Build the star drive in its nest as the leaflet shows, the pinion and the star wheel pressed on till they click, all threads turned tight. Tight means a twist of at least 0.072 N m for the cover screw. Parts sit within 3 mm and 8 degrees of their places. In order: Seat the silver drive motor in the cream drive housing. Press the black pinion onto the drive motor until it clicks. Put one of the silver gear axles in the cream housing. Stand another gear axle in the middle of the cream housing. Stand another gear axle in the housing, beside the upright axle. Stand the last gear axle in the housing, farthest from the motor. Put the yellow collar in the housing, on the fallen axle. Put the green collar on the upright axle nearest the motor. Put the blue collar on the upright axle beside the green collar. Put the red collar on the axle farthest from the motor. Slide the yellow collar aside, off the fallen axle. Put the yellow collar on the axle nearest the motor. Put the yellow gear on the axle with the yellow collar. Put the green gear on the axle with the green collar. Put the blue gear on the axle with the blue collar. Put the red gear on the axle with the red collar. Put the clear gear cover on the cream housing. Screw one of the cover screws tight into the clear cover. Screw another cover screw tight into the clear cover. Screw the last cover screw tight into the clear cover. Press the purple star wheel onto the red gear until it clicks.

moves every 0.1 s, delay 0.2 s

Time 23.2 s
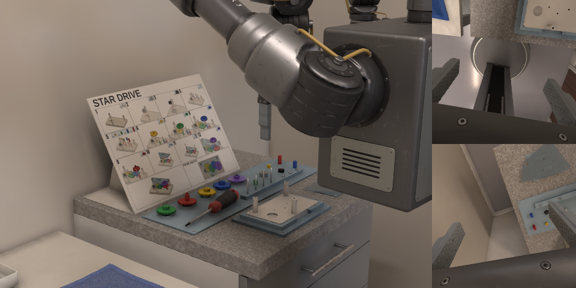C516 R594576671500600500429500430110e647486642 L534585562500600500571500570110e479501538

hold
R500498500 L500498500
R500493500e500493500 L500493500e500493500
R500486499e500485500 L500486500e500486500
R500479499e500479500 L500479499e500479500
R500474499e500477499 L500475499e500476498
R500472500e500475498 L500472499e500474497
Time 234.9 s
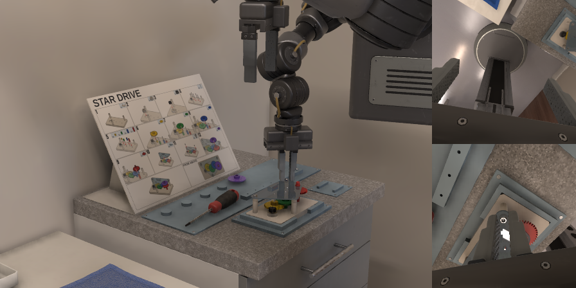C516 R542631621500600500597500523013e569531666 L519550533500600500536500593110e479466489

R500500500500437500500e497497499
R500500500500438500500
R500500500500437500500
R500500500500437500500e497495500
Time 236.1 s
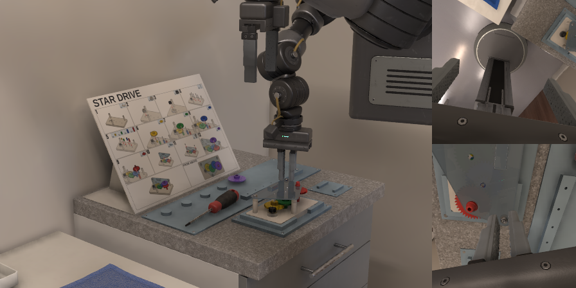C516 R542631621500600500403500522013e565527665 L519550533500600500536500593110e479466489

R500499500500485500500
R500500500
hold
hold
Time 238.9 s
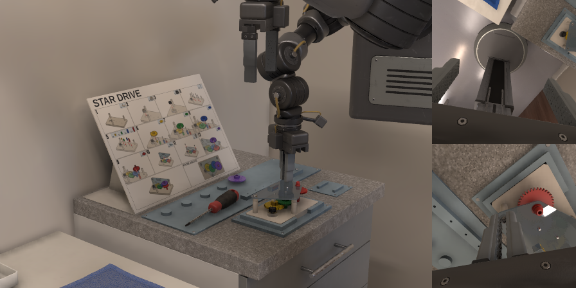C516 R542631621500600500536500407008e571533666 L519550533500600500536500593110e479466489

R501500500500548500500e501501500
R500500500500533500510
R500500499500517500506
R500500499500507500500
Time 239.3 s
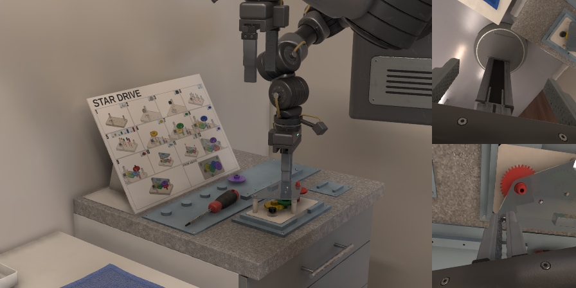C516 R542631621500600500463500407007e571534666 L519550533500600500536500593110e479466488

hold
hold
hold
hold
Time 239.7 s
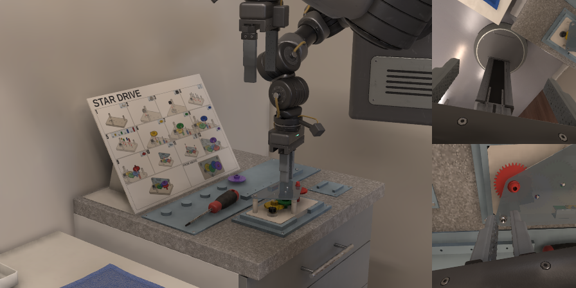C516 R542631620500600500453500412018e571534666 L519550533500600500536500593110e479466488

hold
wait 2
R500491501500481500508
R501482503500461500500
R503476514500452500500
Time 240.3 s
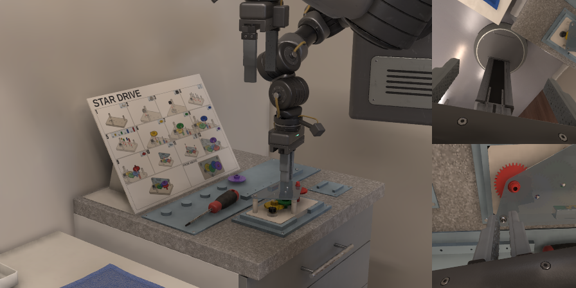C516 R542631620500600500454500411013e571534666 L519550533500600500536500593110e479466488

R507477527500452500500
R510491539500453500500e534482513
R512508546500453500500
R512518551500453500500
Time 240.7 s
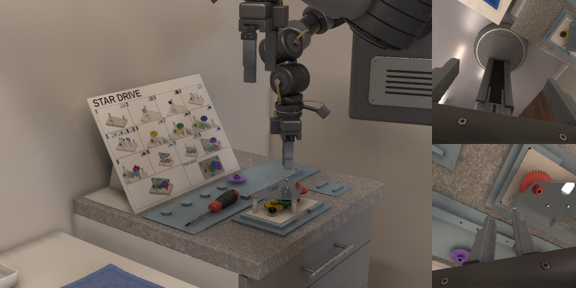C516 R543623626500600500512500401021e577528669 L519550532500600500536500593110e479466489

R513520552500452500500
R513520552501451500500
R513520551501451500500
R512519549500452500500e515497502
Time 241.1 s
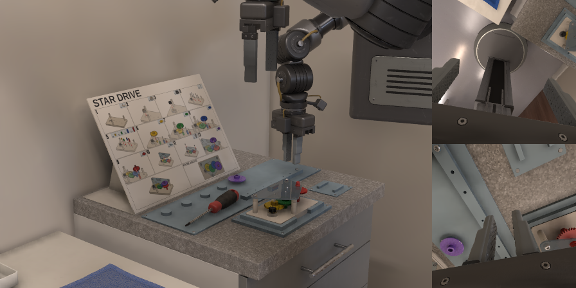C516 R548628646500600499571499429021e592526673 L519550533500600500536500593110e479466488

R511517547500451501500e509497501
R508513537500451501500
R506510525501453500500
R503505512501468500500
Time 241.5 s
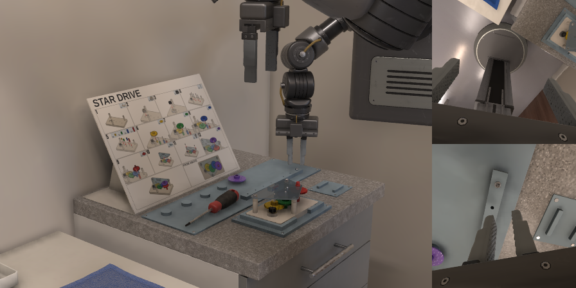C516 R554636666500600500600500490021e598525673 L519550532500600500536500593110e479466488

R501501504
hold
hold
R499504499
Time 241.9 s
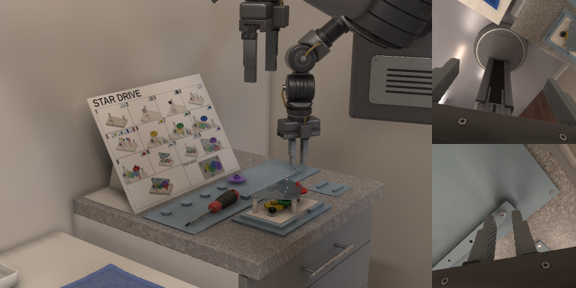C516 R555639673500600500594500535021e598525673 L519550533500600500536500593110e479466489

R499507500
R499509500
R499508500
R500505499
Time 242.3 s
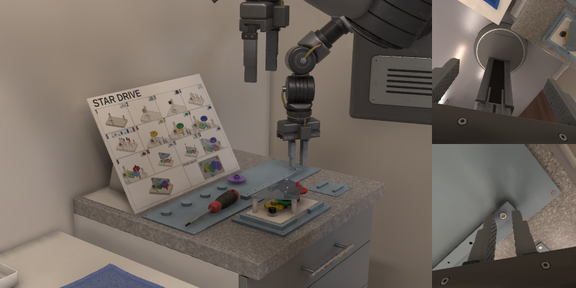C516 R555640673500600500594500535021e598526673 L519550533500600500536500593110e479466489

hold
hold
R500500500500500500479
hold
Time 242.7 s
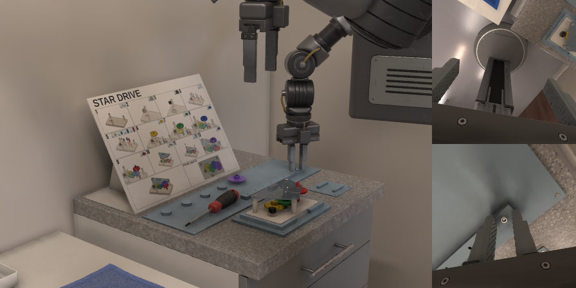C516 R555643673500600500594500535021e597527673 L519550533500600500536500593110e479466489

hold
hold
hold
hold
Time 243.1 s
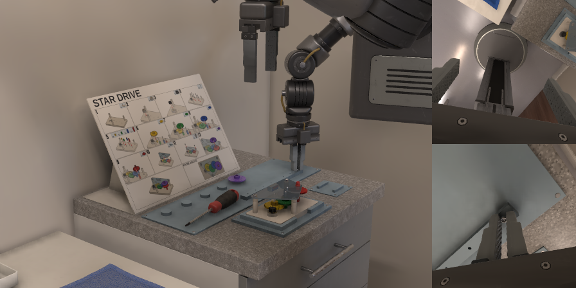C516 R555643673500600500594500535008e597527673 L519550533500600500536500593110e479466489

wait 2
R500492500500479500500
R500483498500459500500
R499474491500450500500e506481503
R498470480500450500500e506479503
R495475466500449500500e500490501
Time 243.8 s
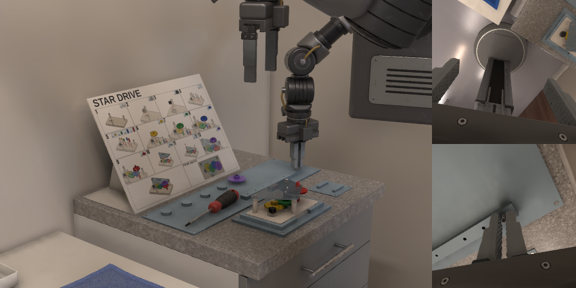C516 R555639673500600500580500559008e598525673 L519550533500600500536500593110e479466489

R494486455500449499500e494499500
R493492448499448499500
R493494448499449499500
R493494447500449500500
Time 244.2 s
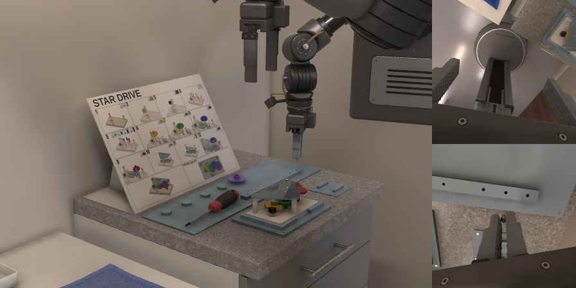C516 R553630660500600501521499598008e598521674 L519550532500600500536500593110e479466489

R493494447500449500500
R493494447499450500500e459503490
R493494447499449499500e453502488
R493494448500449500500e449503483
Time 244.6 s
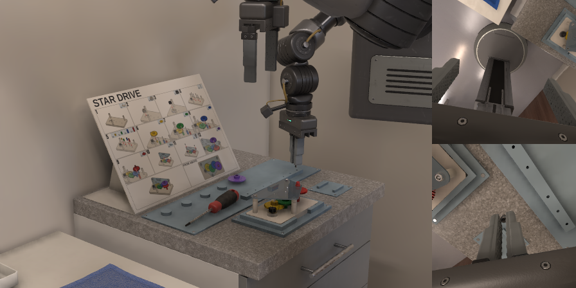C516 R550627639500600501450499587008e587522672 L519550533500600500536500593110e479466489

R493494448500449500500
R492494447500450500500
R493494448500450499500
R493494450500449499500
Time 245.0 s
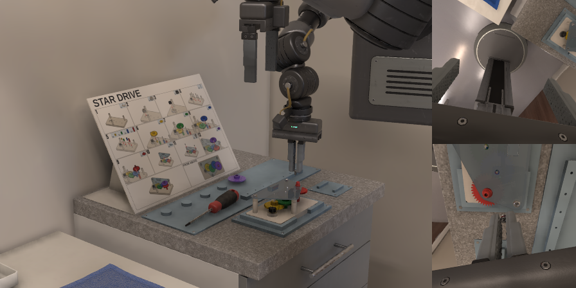C516 R547625618499600500405499531008e566523666 L519550533500600500536500593110e479466489

R494496456500450500500e452505463
R496504469500449500500e468508473
R499510483500452500500e485511485
R500509494499470499500
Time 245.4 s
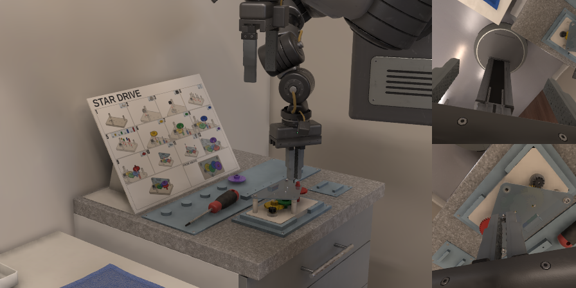C516 R544623598500600500408500460008e544526652 L519550532500600500536500593110e479466489

R500503499499488500500
R500500501
hold
R500501499
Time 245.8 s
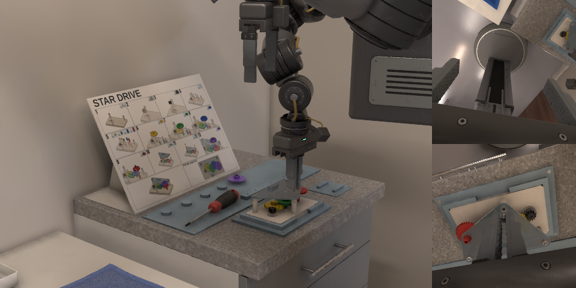C516 R543626593500600500435500424008e540529648 L519550533500600500536500593110e479466489

R501506498
R501511498
R501513499
R501510500
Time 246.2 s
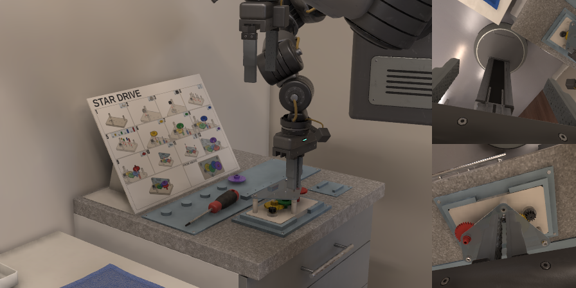C516 R543626593500600500435500424008e540530648 L519550532500600500536500593110e479466489

R500506500
hold
hold
hold
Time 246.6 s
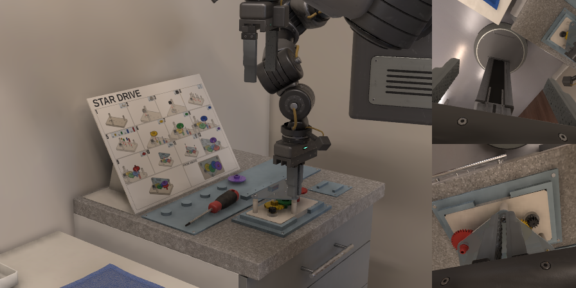C516 R543630593500600500435500424008e541534648 L519550533500600500536500593110e479466489

R500501500500525500500
R500501500500550500500
R500501500500562500500e500501499
R500501500500563500500
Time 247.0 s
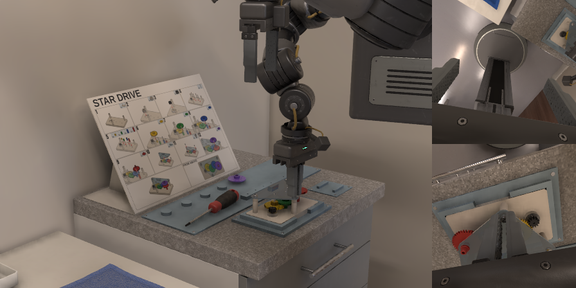C516 R543630593500600500427500431007e541534648 L519550532500600500536500593110e479466489

R500501499500563500500
R500501499500564500500
R500501499500564500500e499501499
R500501499500563500500
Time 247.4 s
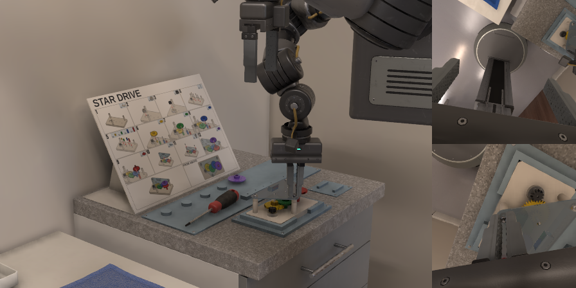C516 R544630593500600500401500512007e542535648 L519550532500600500536500593110e479466489

R500501499500563500500
R500501499500563500500
R500501499500564500500e500501500
R500501499500564500500
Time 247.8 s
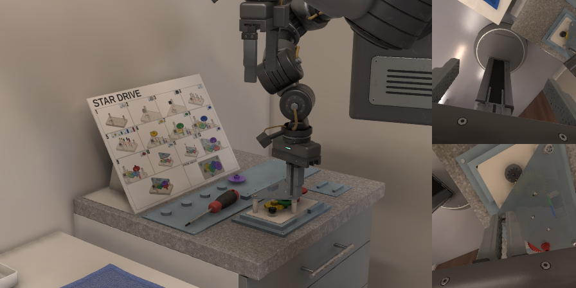C516 R544630593500600500447500585007e542535648 L519550532500600500536500593110e479466489

R500501499500563500500
R500501499500563500500
R500501499500564500500e500501500
R500501499500564500500
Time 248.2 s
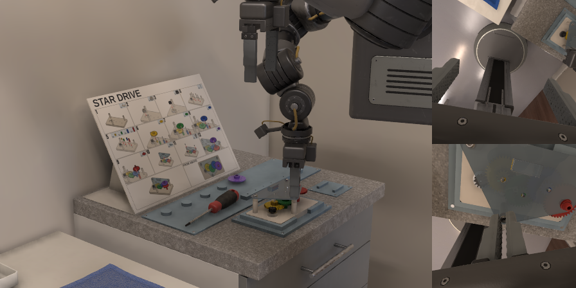C516 R544631592500600500533500594007e542536648 L519550533500600500536500593110e479466489

R500500499500563500500
R500500499500564500500
R500500499500563500500e500501500
R500500500500563500500
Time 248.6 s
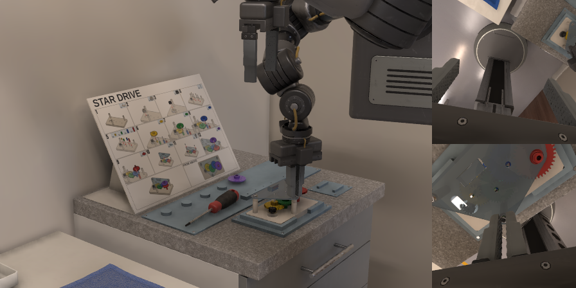C516 R544631592500600500594500533007e543537648 L519550533500600500536500593110e479466489

R500500500500563500500
R500500500500563500500e501500501
R500500500500563500500
R499500500500558500510
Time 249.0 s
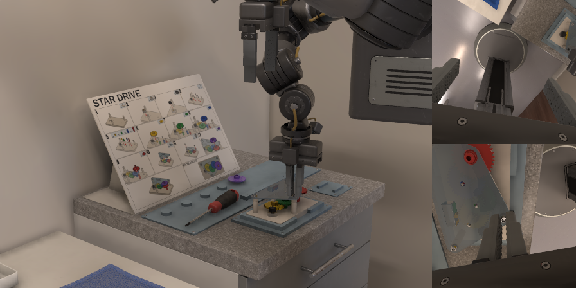C516 R543631592500600500585500447007e543537648 L519550532500600500536500593110e479466489

R500500500500537500506
R500500500500515500500
hold
hold
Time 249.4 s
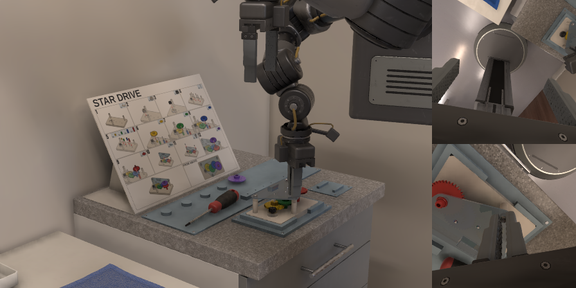C516 R543631592500600500525500403007e544538649 L519550533500600500536500593110e479466489

hold
hold
hold
R500500500500496500500
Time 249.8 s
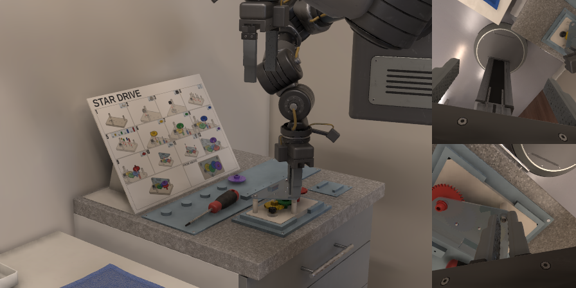C516 R543631592500600500523500403013e544538649 L519550532500600500536500593110e479466489

R500500500500475500500
R500500500500453500500e498498499
R500500500500440500500
R500500499500437500500
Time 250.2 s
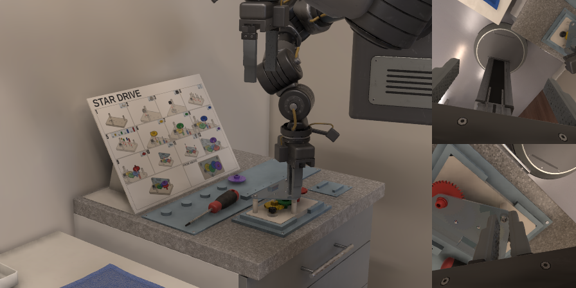C516 R543631593500600500535500406013e544538649 L519550533500600500536500593110e479466489

R500500499500437500500e498498500
R500500500500437500500
R500500500500437500500
R500500500500438500500e499499500
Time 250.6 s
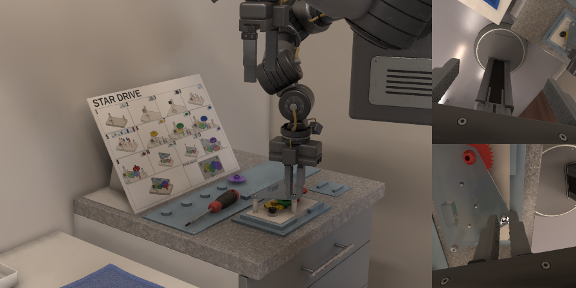C516 R543631592501600500594500466013e543537648 L519550533500600500536500593110e479466489

R500500500500438500500
R500500500500437500500e498497500
R501500500500437500500
R500499500500437500500
